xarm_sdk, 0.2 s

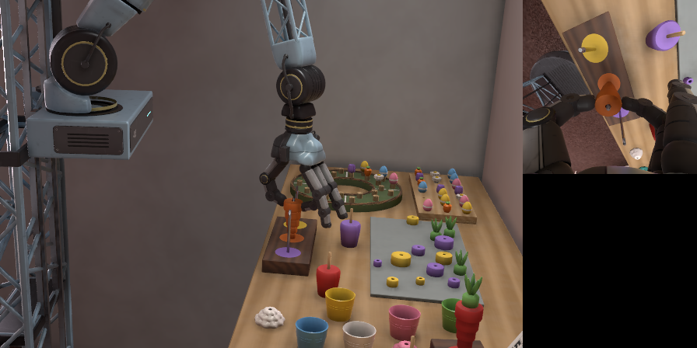R 522 0 106, 0 0 -100, 85 -53 0, 38, tips 0 -34 158, 30 104 173, 0 27 161, -30 94 176. Base. Camera 416 -1494 636, 2 96 -29, 100 -1 3
arm.set_servo_cartesian([522.3, 0.2, 105.9, -179.8, -0.1, 58.3])
arm.set_gripper_position(214)
arm.move_thumb(0.0, -34.4, 157.6)
arm.move_index(30.3, 104.3, 172.5)
arm.move_middle(0.0, 27.2, 160.7)
arm.move_ring(-30.3, 94.2, 176.2)
base.move(0.0, 0.0, 0.0)

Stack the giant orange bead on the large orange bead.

arm.set_servo_cartesian([522.4, 0.2, 105.7, -179.8, -0.1, 58.3])
arm.set_gripper_position(217)
arm.move_thumb(0.0, -35.1, 157.3)
arm.move_index(30.3, 101.7, 174.1)
arm.move_middle(0.0, 27.6, 160.2)
arm.move_ring(-30.3, 94.0, 176.3)
